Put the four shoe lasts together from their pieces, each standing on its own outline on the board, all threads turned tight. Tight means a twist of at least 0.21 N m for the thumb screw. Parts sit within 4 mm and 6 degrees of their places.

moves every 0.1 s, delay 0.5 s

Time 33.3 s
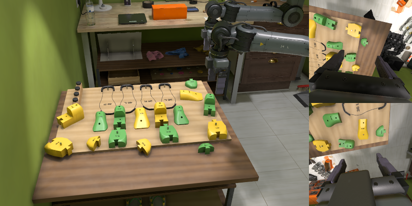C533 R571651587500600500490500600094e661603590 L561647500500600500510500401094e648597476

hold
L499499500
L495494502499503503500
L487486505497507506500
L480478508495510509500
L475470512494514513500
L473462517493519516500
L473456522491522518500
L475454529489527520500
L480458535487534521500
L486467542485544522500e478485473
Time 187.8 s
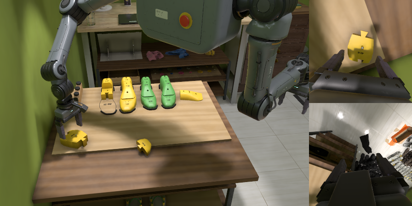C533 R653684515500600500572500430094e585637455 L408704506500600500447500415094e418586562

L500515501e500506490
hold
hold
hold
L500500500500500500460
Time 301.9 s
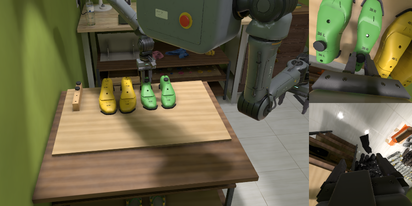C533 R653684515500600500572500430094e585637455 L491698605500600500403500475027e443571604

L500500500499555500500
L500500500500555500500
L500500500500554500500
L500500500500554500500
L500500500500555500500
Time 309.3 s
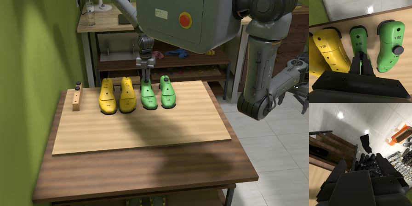C533 R652684515500600500572500430094e585636455 L491695605500600500591500458010e444567605

L501515499500548500500
L501515499500544500500
L500515499500538500500
L500515499500536500500
L500515499500536500500
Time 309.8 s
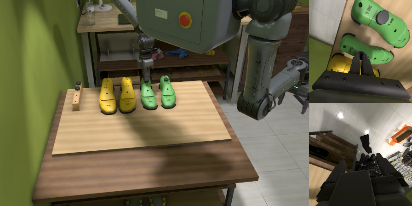C533 R652685515500600500572500430094e585636455 L491696605500600500520500402010e445567606

L500515499500536500500
R502500498 L502501497500487500500
L502501498500498500500
hold
hold
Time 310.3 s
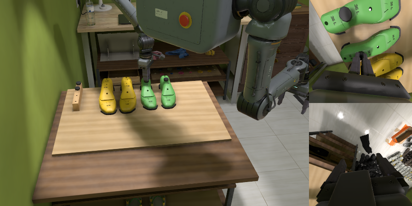C533 R652685515500600500572500430094e585636455 L491696606500600500450500414010e445567606

hold
L499500499500478500500
L499499499500455500500
L499498500500447500500
L499498500500447500500
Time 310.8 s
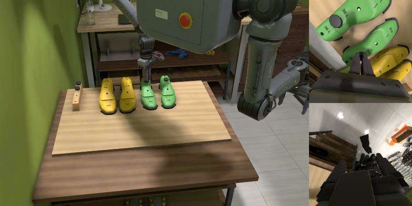C533 R653685515500600500572500430094e585637455 L492696605500600500441500420010e445567606

L499499500500447500500
L499500500500446500500
L500500500500446500500
L500500500500447500500e501499501
L500500500500447500500
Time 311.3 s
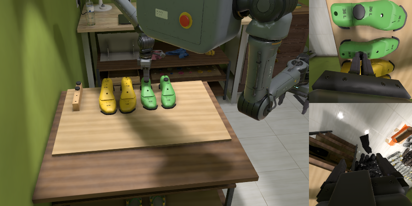C533 R653684515500600500572500430094e585636455 L492695605500600500500500400010e444567606

L501500501500447500500
L500500500500447500500
L500500500500446500500
L500500500500446500500
L500501500500447500500
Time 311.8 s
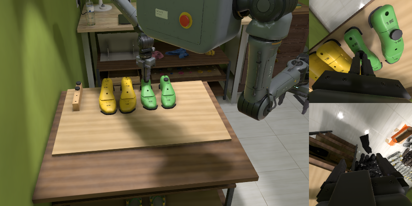C533 R653684515500600500572500430094e585636455 L491695605500600500585500448010e443567605

L500501499500447501500
L501500500500450500500
L500500500500469500500
hold
hold
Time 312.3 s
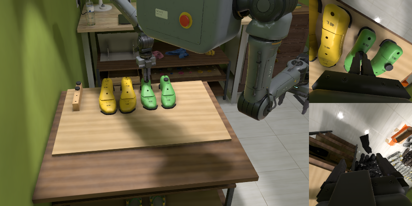C533 R653685515500600500572500430094e585636455 L491695605500600500589500545010e443567605

L500500500500500500500
hold
L500501500
L500504500
L500506500500504500500e505502503
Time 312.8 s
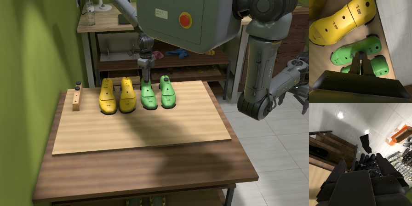C533 R653685515500600500572500430094e585636455 L491695605500600500550500587010e442568604

L500505500500521500500e505502503
R500500499 L500505500500540500500e504503502
L500506499500549500500e503502502
L500506498500552500500
L500506498500552500500
L500506499500552500500
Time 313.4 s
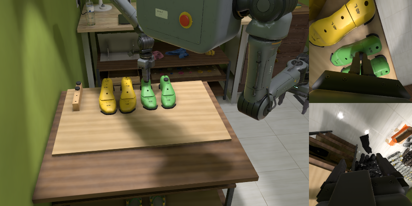C533 R653685515500600500572500430094e585636455 L491696605500600500561500579010e443568605

L499506499500552500500
L499506499500551500500
L499507499500551500500
L500509499500551500500
L500511499500552500500
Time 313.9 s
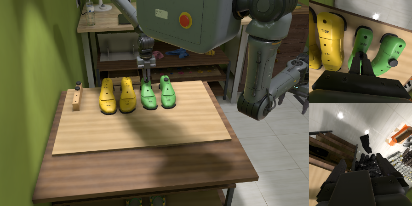C533 R652685515500600500572500430094e585637455 L492696605500600500600500497010e444567605

L500513498500552500500e508503505
L500515498500551500500
L499516498500550500500
L499517497500545500500
L499517496500539500500
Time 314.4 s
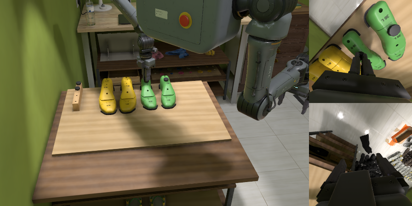C533 R652685515500600500572500430094e585636455 L491696606500600500562500422010e444567605

L499517496500537500500
L499517496500536500500
L499517496500536500500
L498517497500533500500
L498517497500521500500
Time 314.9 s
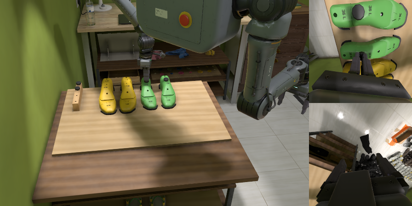C533 R652685515500600500572500430094e585636455 L492696606500600500472500404011e445567606

hold
hold
L498508497500502500532
L497499497500501500500
L493490497500496500500
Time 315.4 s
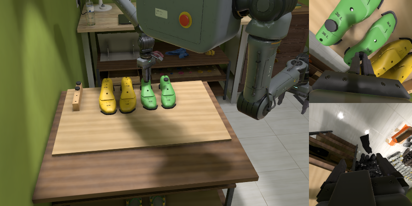C533 R652685515500600500572500430094e585636455 L492696606500600500426500433011e445567607

L488483499500489500500
L475488500500477500500
L462498498500465500500
L452503496500456500500
L447504496500451500500
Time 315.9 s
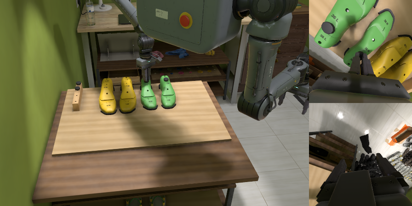C533 R653685514500600500572500430094e585637455 L491695605500600500425500434010e445566606

L446505496500450500500
Re500501500 L445505496501449500500e484488483
L445505496501449500500
L446505496500449500500
L445505496500449500500
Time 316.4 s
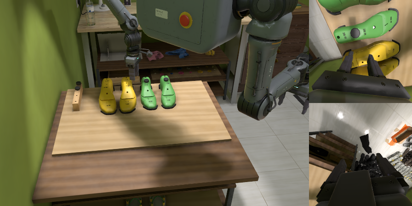C533 R653684515500600500572500430094e585636455 L472691604500600500476500403044e434558599

Re499500500 L446504497500450500500e500495500
L445504496500450500500e503498504
L446505496500449500500e504503505
L446505496500449500500e506508507
L447505496500450500500e507513509
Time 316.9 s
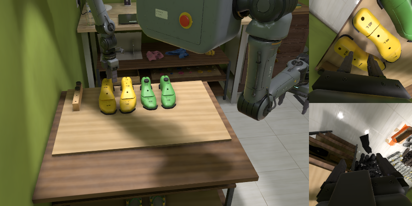C533 R653684515500600500572500430094e585637455 L442694602500600500567500426044e426552591

L454504497500456501500
L463504497500465501500
L476505498501477500500
L488506499501488500500
L496505500500495500500
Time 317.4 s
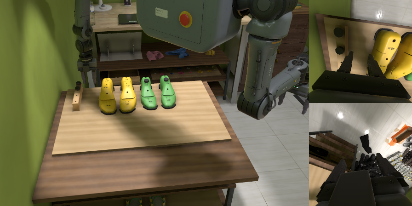C533 R653684515500600500572500430094e585636455 L411696601500600500599500513044e427552592

L499502500
hold
hold
hold
hold
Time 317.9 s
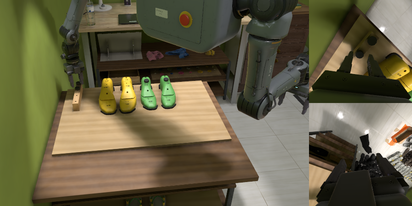C533 R653684514500600500572500430094e585636455 L397699600500600500582500557044e430561595

hold
L500507499500499501500
L500513498
L501515498
L500513499
L500508500e500509498
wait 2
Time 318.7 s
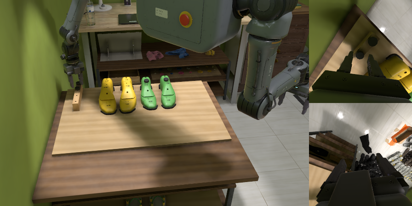C533 R652685515500600500572500430094e585636455 L396701599500600500581500558044e432564596

hold
L500500499500500500460
L500500499500500500460
L500500500500500500460
hold
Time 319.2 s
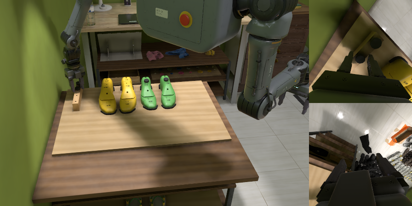C533 R653684515500600500572500430094e585636455 L396706599499600500581501558044e432569595

L500500500500500500469
hold
hold
hold
hold
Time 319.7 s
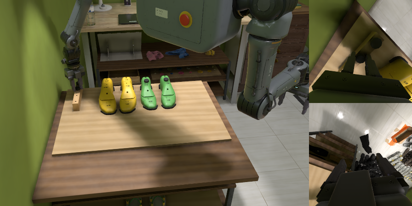C533 R653685515500600500572500430094e585636455 L397705599499600500581500558027e432568595

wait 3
L500488500
L500475500
L499462501
L502456500500497500500
L512463501500486499500
L523476502500473499500
L534489503499461500500
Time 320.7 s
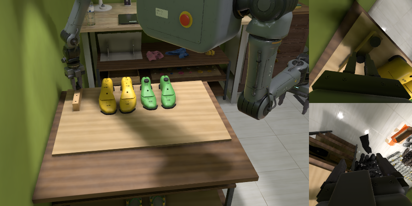C533 R653684514500600500572500430094e585636455 L397700599499600500581500558026e431562595

L540496503499453500500
L542500503500450500500
L542500503500449500500
L543500503500448500500
L543499504500447500500
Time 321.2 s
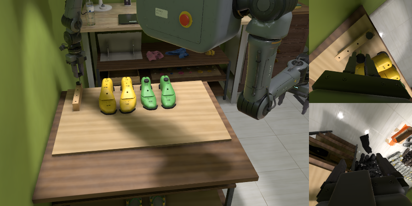C533 R653685515500600500572500430094e585636455 L404684599499600500561500579026e426543590

L543499504500447500500
L543500503500448499500
L543500503500448499500
L543500503500448500500
L542500503499449500500
